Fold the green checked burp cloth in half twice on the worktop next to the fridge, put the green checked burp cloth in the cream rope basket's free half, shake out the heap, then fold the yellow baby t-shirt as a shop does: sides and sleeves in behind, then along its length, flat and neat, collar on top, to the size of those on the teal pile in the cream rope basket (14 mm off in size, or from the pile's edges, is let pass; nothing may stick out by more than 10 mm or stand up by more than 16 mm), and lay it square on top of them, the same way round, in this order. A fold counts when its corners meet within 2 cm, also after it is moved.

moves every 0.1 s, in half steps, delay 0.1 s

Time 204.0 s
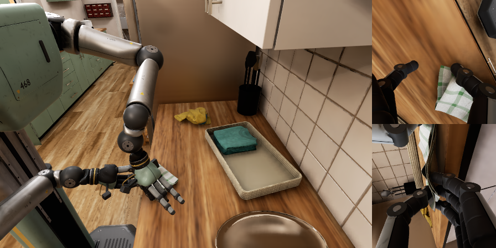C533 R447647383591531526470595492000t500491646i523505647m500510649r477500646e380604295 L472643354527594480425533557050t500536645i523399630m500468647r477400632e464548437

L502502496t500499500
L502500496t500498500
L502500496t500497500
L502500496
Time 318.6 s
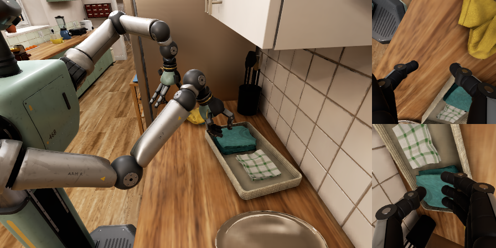C533 R532611408547588505412546508023t500479645i523519647m500519646r477519646e451606351 L480602463500600500581500559048t500534645i523399630m500468647r477399631e420522504

hold
Re505498491
hold
Re507494491
hold
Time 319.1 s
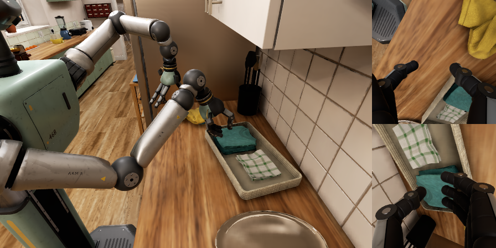C533 R532611408546588505412546508023t500479645i523519647m500519646r477519646e451606350 L480602463500600500581500559048t500534645i523399630m500468647r477399631e420522504

Re510490495
hold
Re510486501
hold
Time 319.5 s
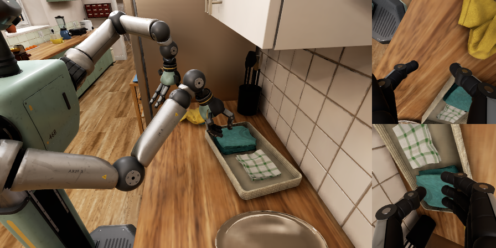C533 R532611408546588505412546508023t500479645i523519647m500519646r477519646e453605348 L480602463500600500581500559048t500534645i523399630m500468647r477399631e420522504

R498498496e508484503
hold
hold
hold
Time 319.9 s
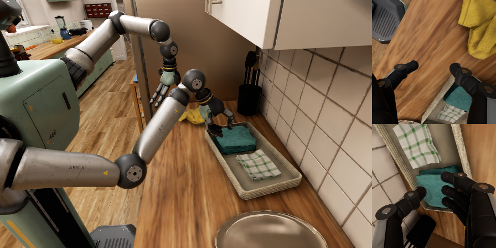C533 R532611408546588505412546508023t500479645i523519647m500519646r477519646e454602348 L480602463500600500581500559048t500534645i523399630m500468647r477399631e420522504

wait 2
R498498498498498498500
R498496498496498496500
R498494498491498495500
R498494500487496493500
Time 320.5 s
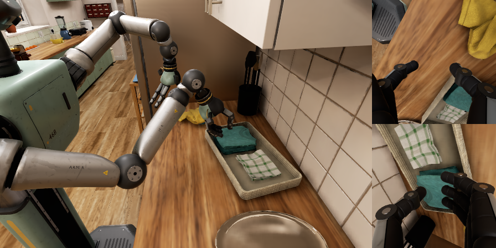C533 R532611408548588503412547506023t500479645i523519647m500519646r477519646e455602348 L480602463500600500581500559048t500534645i523399630m500468647r477399631e420522504

R498494502485494492500e502498498
R498494502483492490500
R496496502479492488500e504498496
R496494502476492486500
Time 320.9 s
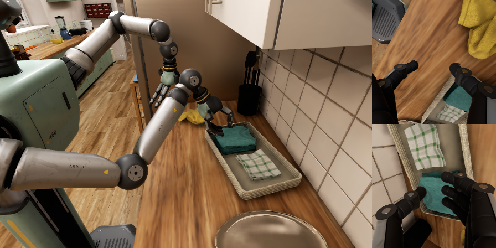C533 R533610409553584495415553496023t500479645i523519647m500519646r477519646e456601347 L480602463500600500581500559048t500534645i523399630m500468647r477399631e420522504

R496498500476490484500
R496498500474488485500e505496491
R494500501474488483500
R492504499474486483500e505496489
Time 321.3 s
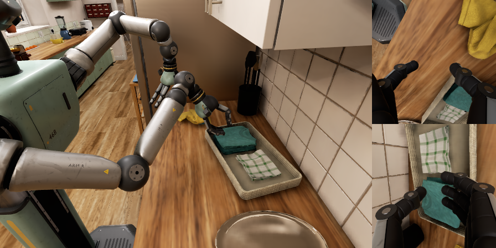C533 R533610409564575483423560478023t500479645i523519647m500519646r477519646e458600344 L480602463500600500581500559048t500534645i523399630m500468647r477399631e420522504

R493506495472486483500e507492489
R493508493474486483500e507492491
R493508491474486483500e507492491
R493508489476484484500e507492489
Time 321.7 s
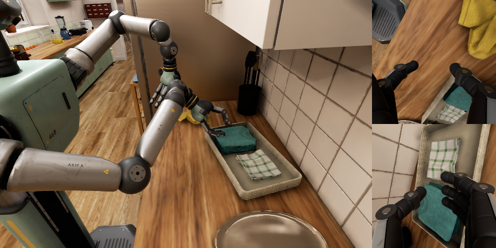C533 R532611408575561477435564458023t500479645i523519647m500519646r477519646e459599341 L480602463500600500581500559048t500534645i523399630m500468647r477399631e420522504

R493508489478486486500e507492489
R495510487481486488500e507492491
R495510487483488490500e505492493
R495506487485490492500e506492495
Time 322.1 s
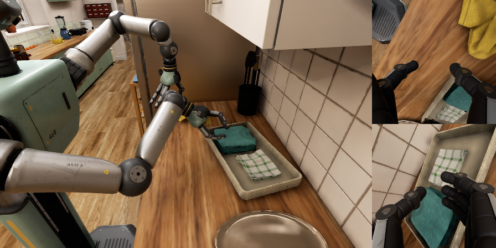C533 R531613406584549477448562441023t500479645i523519647m500519646r477519646e461598338 L480602463500600500581500559048t500534645i523399630m500468647r477399631e420522504

R497504488487490493500e506492495
R497504490489492495500e506492497
R497502492492496497500e504494500
R497500494496498498500e502496502
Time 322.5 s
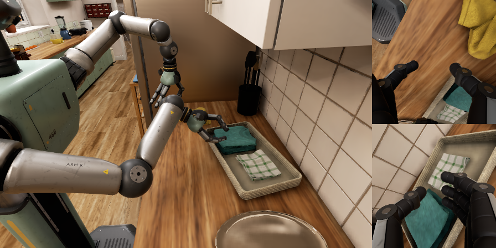C533 R531614404588543478455558433023t500479645i523519647m500519646r477519646e461597337 L480602463500600500581500559048t500534645i523399630m500468647r477399631e420522504

hold
hold
hold
hold
R498494502504496498500
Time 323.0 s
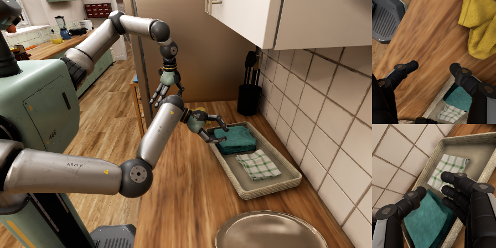C533 R531614404588542478455558432023t500479645i523519647m500519646r477519646e461597337 L480602463500600500581500559048t500534645i523399630m500468647r477399631e420522504

R501488508506492497500
R505484511508490497500
R506482515512486497500
R504480520514482498500
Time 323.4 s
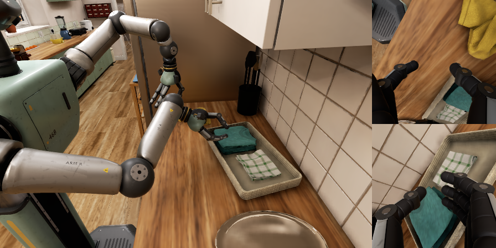C533 R532612406590541486461562432023t500479645i523519647m500519646r477519646e463594335 L480602463500600500581500559048t500534645i523399630m500468647r477399631e420522504

R502480520514480500500e523452475
R500480518514478502500e525442471
R496484515515476506500e526434463
R489488511513476511500e526430461
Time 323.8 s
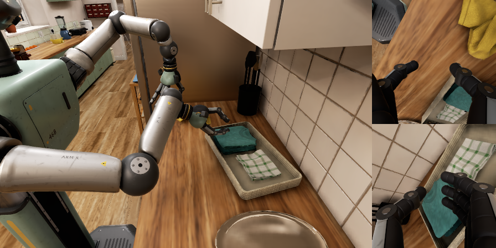C533 R534609412591542504471569434023t500479645i523519647m500519646r477519646e468585329 L480602463500600500581500559048t500534645i523399630m500468647r477399631e420522504

R486494502512476515500e521424455
R481502490508478519500e519418452
R475510475507482525500e509416451
R467514459503486532500e507416449
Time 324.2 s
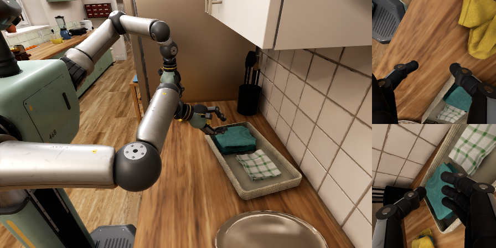C533 R531609412583551523474572435023t500479645i523519647m500519646r477519646e472569320 L480602463500600500581500559048t500534645i523399630m500468647r477399631e420522504

R464520444500490534500e498418446
R458522426496496539500e492414447
R454524412495502543500e486416447
R449522403493508543500e480420448
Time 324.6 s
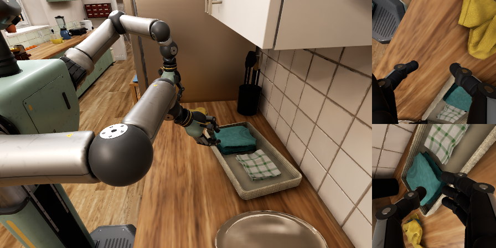C533 R522614399566570527459563434023t500479645i523519647m500519646r477519646e472551308 L480602463500600500581500559048t500534645i523399630m500468647r477399631e420522504

R444516393493514543500e475422450
R438512388491518545500e471428451
R434506389491522545500e469438455
R432500393490524541500e467444459
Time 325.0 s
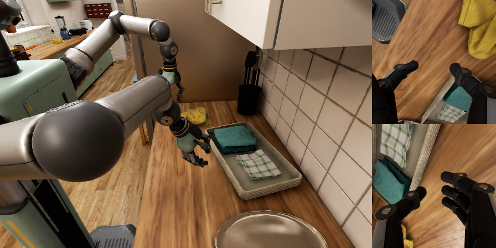C533 R510618376542589517435543437023t500479645i523519647m500519646r477519646e466534296 L480602463500600500581500559048t500534645i523399630m500468647r477399631e420522504

R431498403490526537500e466448465
R432494411492526537500e466454467
R435490423492524533500e471464471
R440488432493522529500e473470475
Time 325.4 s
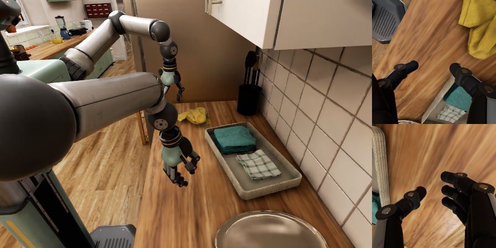C533 R495617356519598506415519450023t500479645i523519647m500519646r477519646e458522287 L480602463500600500581500559048t500534645i523399630m500468647r477399631e420522504

R448488445495520525500e476476480
R457490458496516519500e482482486
R469492471496510515500e489488491
R480494482497506508500e494492497
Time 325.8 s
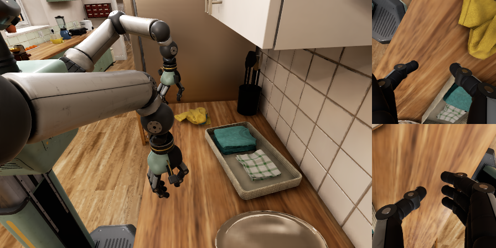C533 R484615345503600501408503462023t500479645i523519647m500519646r477519646e452516281 L480602463500600500581500559048t500534645i523399630m500468647r477399631e420522504

R489498491498504504500
hold
hold
hold
R498498498
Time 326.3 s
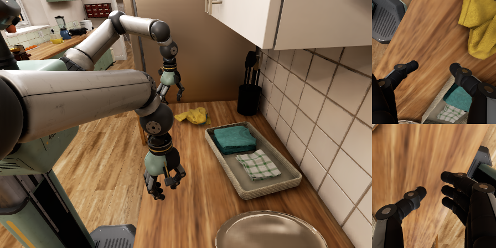C533 R482615343500600500407500464023t500479645i523519647m500519646r477519646e451515280 L480602463500600500581500559048t500534645i523399630m500468647r477399631e420522504

R498498500
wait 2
R498500498
L498500500500496500500
L498502504500490500500e502494496
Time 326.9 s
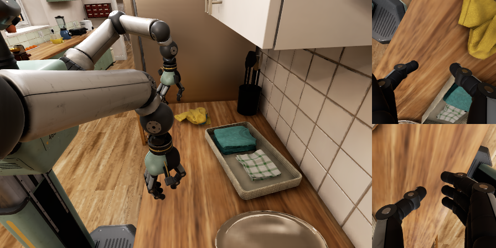C533 R482615343500600500407500464023t500479645i523519647m500519646r477519646e451515280 L480602463500600500581500559048t500534645i523399630m500468647r477399631e420522504

L499506510502484500500e499488494
L500508516502480500500e498494498
L502512520500472500500
L503514524500466500500
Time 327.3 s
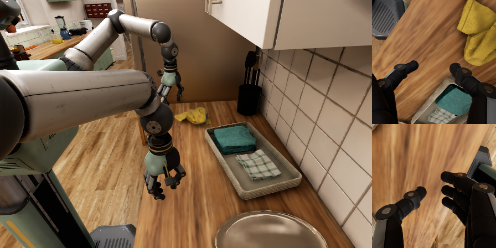C533 R482615343500600500407500464023t500479645i523519647m500519646r477519646e452515280 L481604466500600500572500569048t500534645i523399630m500468647r477399631e419521504

L503518528500464500500
L501518530500462500500
L501518530502460500500
L503516530502460500500
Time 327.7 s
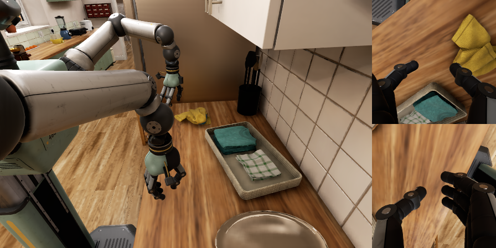C533 R482615343500600500407500464023t500479645i523519647m500519646r477519646e452515280 L482608473500600500550501586048t500534645i523399630m500468647r477399631e418525506

L503518528502460500500
L503518530500460498500e498510504
L503518528500462498500
L503516528502460500500
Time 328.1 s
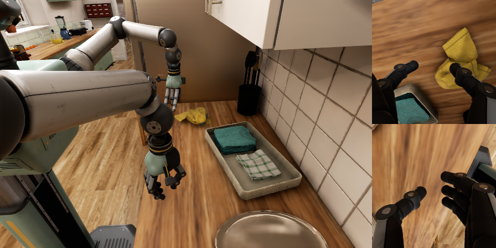C533 R482615343500600500407500464023t500479645i523519647m500519646r477519646e451515280 L483613479500600500522500597048t500534645i523399630m500468647r477399631e417528508

L503518528502460500500
L505516530500462500500
L503518530500460500500
L503516528502460500500
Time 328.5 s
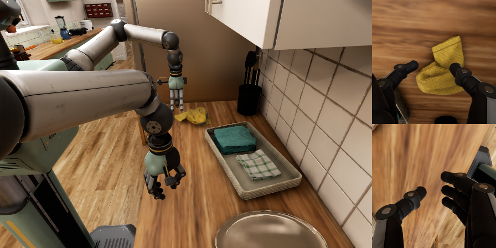C533 R482615343500600500407500464023t500479645i523519647m500519646r477519646e451515280 L484617486499600500492500600048t500534645i523399630m500468647r477399631e417531509

L501516526502464500500
L501514524502466498500
L502512520500470498500
L502510516500478500500e506500497
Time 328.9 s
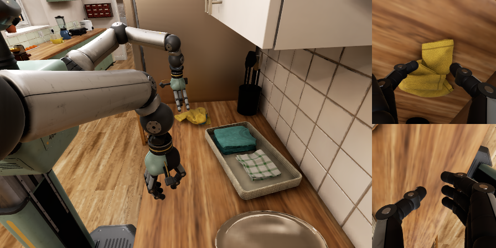C533 R482615343500600500407500464023t500479645i523519647m500519646r477519646e451515280 L485621492500600500466500594048t500534645i523399630m500468647r477399631e416534511

L499506510500484500500
L500500504502490500500
L498500500
hold
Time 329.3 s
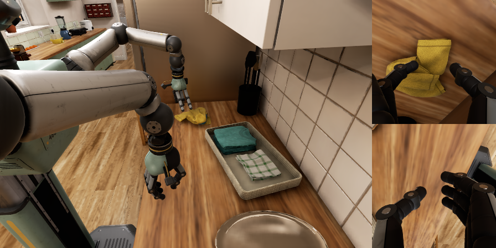C533 R482615343500600500407500464023t500479645i523519647m500519646r477519646e451515280 L486622495500600500456500590048t500534645i523399630m500468647r477399631e416535511

hold
L498504500t500497500m500502500r500498498
L502510502500504500500t500494500m500505500
L506522503500506500500t500496499i500499499m500506499
L509530505500508498500m500501500
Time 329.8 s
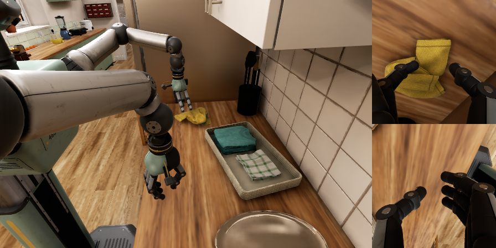C533 R482615343500600500407500464023t500479645i523519647m500519646r477519646e451515280 L486624495499600500457500590045t500532646i523399630m500469647r477400631e417535511

L509536509500508498500t500498500m500501500
L511538509500510498500t500494499i500499499m500507499r500498498
L511538507500510500500t500499500i500498498m500501500r500497497
L511538507500510500500i500497497r500497498e520522496
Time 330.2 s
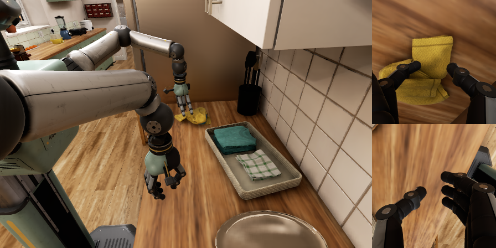C533 R482615343500600500407500464023t500479645i523519647m500519646r477519646e451515280 L489632497500600500463500593038t500529645i523400631m500473647r477400632e420538510

L513536507500510498500e520524496
L509532505500508498500m500499500r500496497e518524496
L506522503r500498498e514520497
L502512502500504500500e512516497
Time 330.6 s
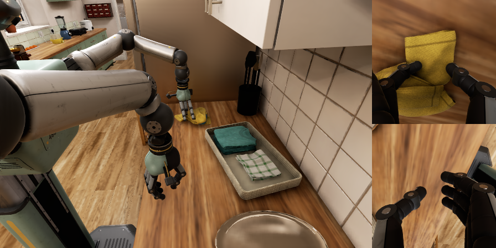C533 R482615343500600500407500464023t500479645i523519647m500519646r477519646e452515280 L492640499500600500469500595037t500528645i523400631m500473646r477398630e423543510

L500504500
Lr500498498
hold
hold
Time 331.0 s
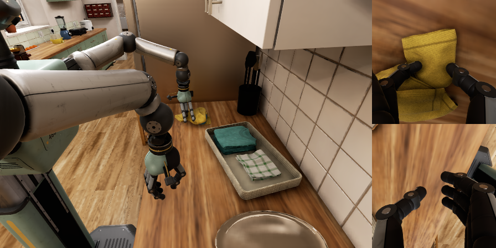C533 R482615343500600500407500464023t500479645i523519647m500519646r477519646e452515280 L492642499500600500471500596037t500528645i523400631m500474646r477400631e424545510

L498498498
L498502498
L498506498
L498506498
L498504498
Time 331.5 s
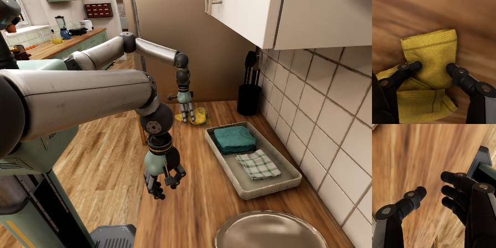C533 R482615343500600500407500464023t500479645i523519647m500519646r477519646e452515280 L492643499500600500471500596036t500528645i523400631m500474646r477400631e424545510

hold
Lm500499501
L498500498
hold
L498502498
Lt500499500i500498498m500501500r500498498
Lt500495500m500504500
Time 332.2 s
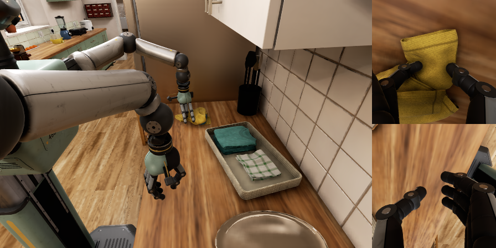C533 R482615343500600500407500464023t500479645i523519647m500519646r477519646e452515280 L492644499500600500471500596036t500528645i523400631m500475646r477399631e424545510

hold
L496502498m500504500
Lt500496500m500504500
L496502500t500496500
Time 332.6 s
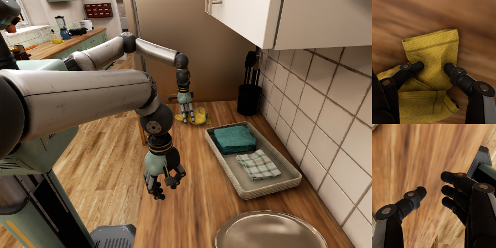C533 R482615343500600500407500464023t500479645i523519647m500519646r477519646e452515280 L493644499500600499471501596029t500524645i523400632m500477646r477400632e424545510

Lt500496500m500504500
Lt500496500
L496504500t500496500m500503501
Lt500496500m500503501
L496502500t500496500m500503501
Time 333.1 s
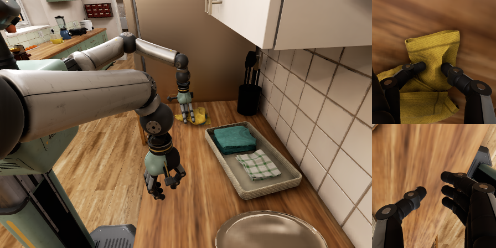C533 R482615343500600500407500464023t500479645i523519647m500519646r477519646e452515280 L493644499500600499471501596021t500519645i523400632m500480646r477400632e424546510

Lt500496500m500504500
Lt500496500m500505500
Lt500495500
Lm500504500
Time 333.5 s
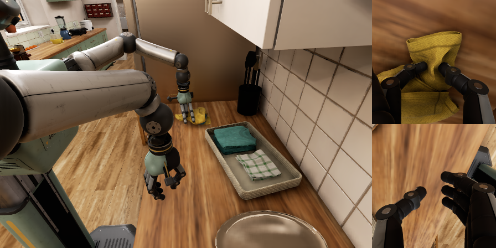C533 R482615343500600500407500464023t500479645i523519647m500519646r477519646e452515280 L493644499500600499471501596015t500515645i523400632m500483646r477400632e424545510

Lt500495500m500504500
Lt500495500m500504500
Lt500495500m500504500
Lt500495500m500504500
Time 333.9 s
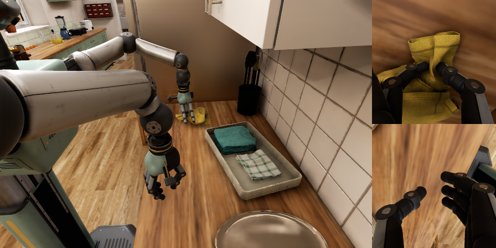C533 R482615343500600500407500464023t500479645i523519647m500519646r477519646e452515280 L493644499500600499471501596008t500511645i523400632m500486646r477400632e424545510

Lt500494500m500499501
Lt500494499m500499500
Lt500494499
Lt500494497i500498498m500509497r500498498
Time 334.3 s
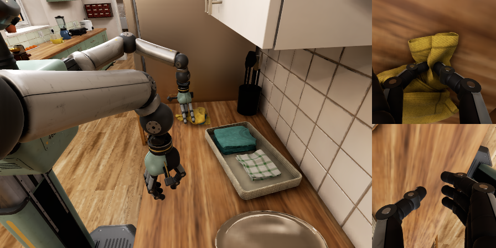C533 R482615343500600500407500464023t500479645i523519647m500519646r477519646e452515280 L493644499500600500471501596004t500507646i523400632m500485646r477400632e424545510

Lt500489494i500501501m500518493r500501501
Lt500485491i500504503m500526489r500504504
Li500506505r500506505
Li500507505m500524489r500507505
Li500507505r500507505
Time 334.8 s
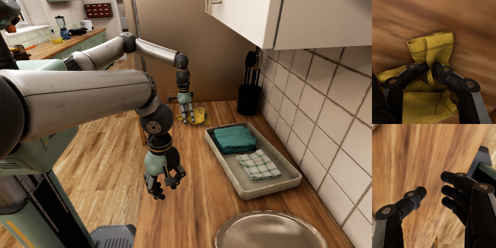C533 R482615343500600500407500464023t500479645i523519647m500519646r477519646e452515280 L492644499500600500471501596001t500505645i523404635m500487646r477404635e424546510

hold
Li500505503r500505503
Li500504503r500504503
L496504500i500504502r500504502
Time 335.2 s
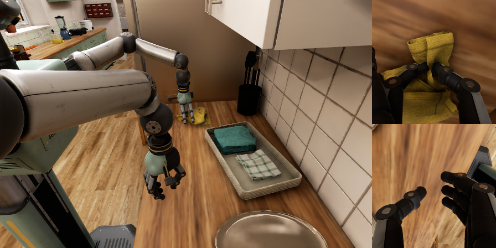C533 R482615343500600500407500464023t500479645i523519647m500519646r477519646e452515280 L492644499500600500471501596001t500505645i523411640m500487646r477411640e424546510

Lr500503502
Li500501500r500501500
L496502500i500503501r500502501
Li500504502
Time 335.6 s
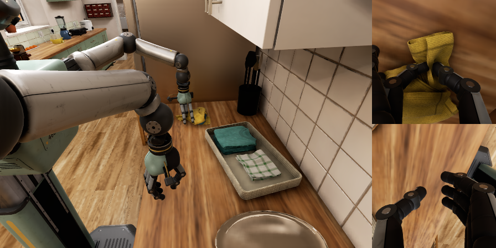C533 R482615343500600500407500464023t500479645i523519647m500519646r477519646e452515280 L492644499500600500471501596001t500505645i523415642m500487646r477415642e424546510

Li500505502r500503502
L496504500i500505502
Lr500502501
Lr500500499
L496502500
Lr500501500
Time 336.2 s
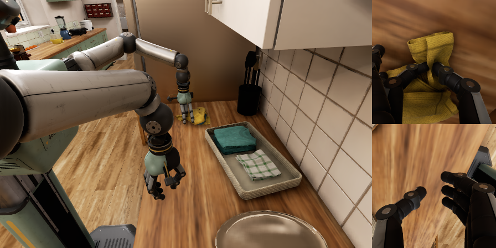C533 R482615343500600500407500464023t500479645i523519647m500519646r477519646e452515280 L492644499500600500471501596001t500505645i523422645m500487646r477417643e424546510

L496504500r500505502
hold
hold
hold
hold
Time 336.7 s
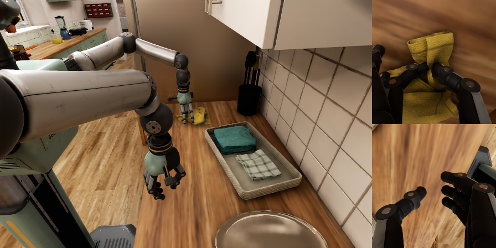C533 R482615343500600500407500464023t500479645i523519647m500519646r477519646e452515280 L493644499500600500471501596001t500505645i523422645m500487646r477421644e424546510

hold
R498496498 L496500500
R498488498e502490502 L496492500e506490497
R498474500e502476504 L496478500e506476497
R498462500e502464504 L498464498e506464497
R498452498e500458502 L498450498e504458498
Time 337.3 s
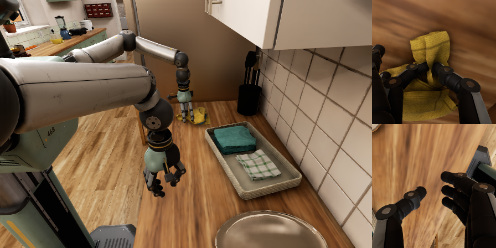C533 R483611344500600500407500464023t500479645i523519647m500519646r477519646e451513280 L492641499500600500471500596001t500505645i523422645m500487646r477422645e424543510

R498446496e498454500 L498444496e504454498
R498452496e500458502 L498450496e504458498
R498458496e502460502 L498454498e506458497
R498460498e504460504 L498458498e506458497
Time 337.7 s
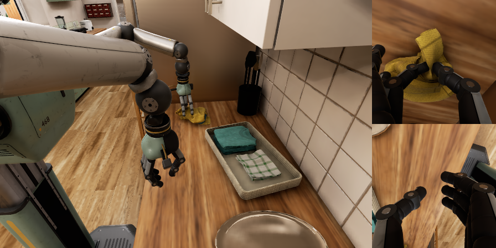C533 R482600343500600500407500464023t500479645i523519647m500519646r477519646e451503280 L492630499500600500471500596001t500505645i523422645m500487646r477422645e424534510

R498460498e504460504 L498458498e506458497
R498454498e502458502 L498452498e506456497
R498456496e502460502 L498454498e506458497
R498456496e502458502 L498456496e506458497
